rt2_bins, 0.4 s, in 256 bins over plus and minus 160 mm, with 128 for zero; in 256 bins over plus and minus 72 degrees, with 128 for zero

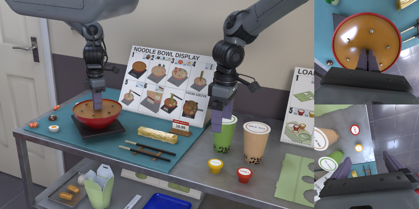R 267 -305 1079, 0 0 -100, -100 -7 0, 94. L 317 225 984, 0 0 -100, -57 -82 0, 8. Base. Camera -658 -633 1556, 78 47 -40, 52 -86 1

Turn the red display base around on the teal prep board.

0 128 128 128 128 128 128 0 130 128 128 128 128 157 255 128 128 128
